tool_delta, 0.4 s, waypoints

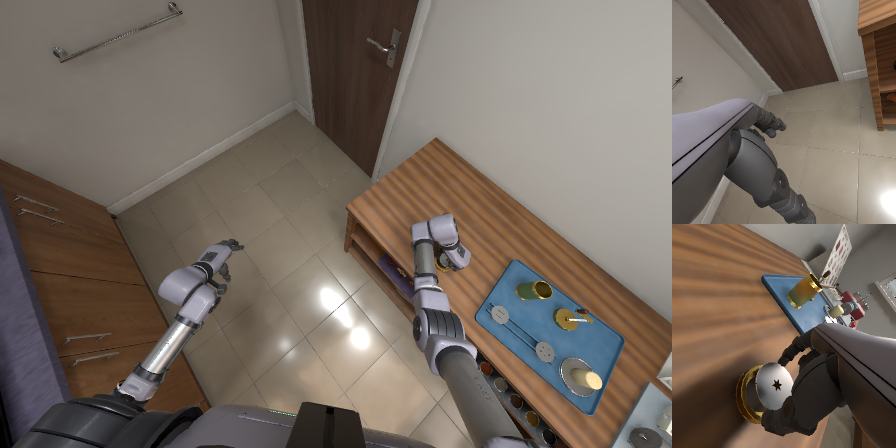R 425 840 179, -4 99 -15, 89 -3 -45, 38, tips 15 10 124, 24 82 126, 5 44 69, -11 41 61, -27 38 56. L -354 771 157, 0 100 0, -16 0 -99, 96, tips 15 12 123, 26 -105 124, 5 -106 125, -16 -106 122, -40 -102 103. Base. Camera 888, 0 93 36, 100 0 0

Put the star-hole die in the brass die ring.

R500500503500500500485t500504500i500496500m500500501r500500501l500500500 L500501500500500500500 B500500500
